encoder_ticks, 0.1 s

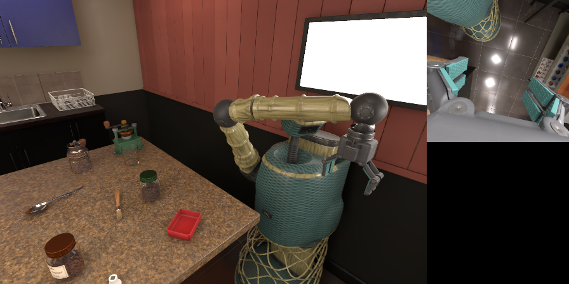R joints 143 -6 106 84 142 99 -77, 290 332 234, 0 0 -100, 0 100 0, 112. Torso joints 407. Base. Camera 975 534 637, -57 -71 -41, -78 63 0
3676,1977,3252,3001,3669,3180,1168,112,407,0,0,2048

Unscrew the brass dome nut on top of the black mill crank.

3677,1975,3252,3001,3669,3180,1168,112,407,0,0,2011
